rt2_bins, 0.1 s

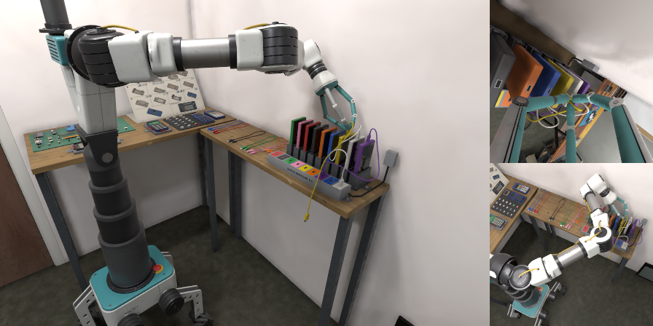R 651 -499 1037, -4 -70 -71, -3 -71 70, 5, tips 0 -11 198, 7 4 198, -8 3 198. Base. Camera -181 -922 1358, 58 66 -47, 75 -66 0

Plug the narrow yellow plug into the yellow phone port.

0 128 128 128 128 128 128 224 128 127 128 128 128 128 127 129 128 128 128 128
